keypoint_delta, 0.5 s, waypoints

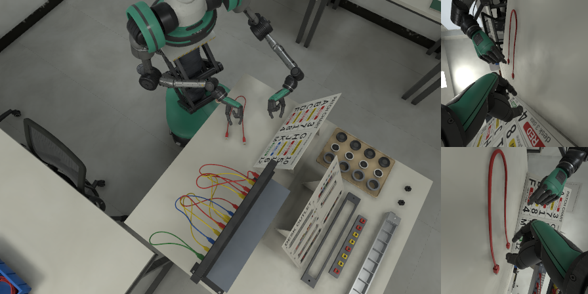R 71 1271 623, 6 57 -82, 100 0 7, 16, tips 15 25 125, 15 69 126, 6 43 74, -10 41 65, -21 39 59. L 278 1260 655, 8 58 -81, 100 -1 9, 15, tips 15 -25 125, 15 -68 126, 7 -43 74, -10 -40 66, -21 -39 59. Base. Camera 1310, 0 93 36, 100 0 0

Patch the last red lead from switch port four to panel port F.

R471494460467502507476502495t500500500i500500500m500500500r500500500l500500500 L480496432466500494475500504t500500500i500500500m500500500r500500500l501500500 B500500500
